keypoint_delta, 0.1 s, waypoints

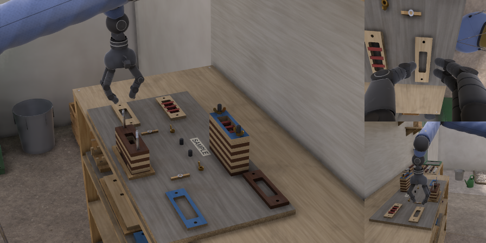R -233 909 1925, 0 100 -1, -94 0 -35, 41, tips 0 -33 176, 15 31 178, -15 31 178. Base. Camera 1025, -1 47 88, 100 3 0

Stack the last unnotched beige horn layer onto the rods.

R498536520504500506496500502t500500500i500500500m500501500 B500500500
